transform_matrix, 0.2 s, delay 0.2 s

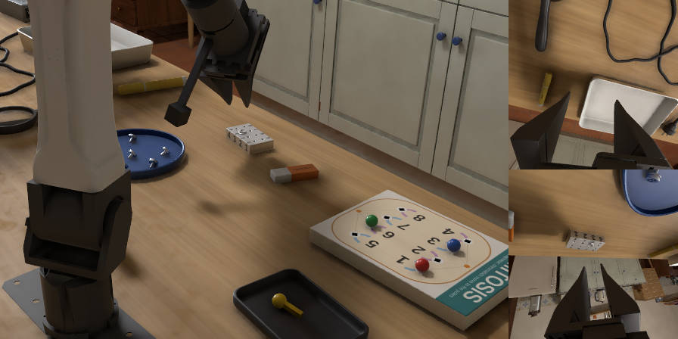R 426 -112 74, 63 26 -74, -41 91 -2, 25. L 399 297 127, 0 -2 -100, 1 100 -2, 75. Camera -174 -773 418, 62 64 -45, 73 -69 2
right matrix: -0.666 -0.407 0.625 0.426 -0.313 0.913 0.262 -0.112 -0.677 -0.021 -0.735 0.074; gripper: 0.025
left matrix: -1.000 0.007 0.000 0.399 0.007 1.000 -0.023 0.297 -0.001 -0.023 -1.000 0.127; gripper: 0.075

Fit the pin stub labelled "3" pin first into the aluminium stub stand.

right matrix: -0.666 -0.408 0.625 0.405 -0.313 0.913 0.262 -0.120 -0.678 -0.021 -0.735 0.113
left matrix: -1.000 0.007 0.000 0.398 0.007 1.000 -0.023 0.297 0.000 -0.023 -1.000 0.127
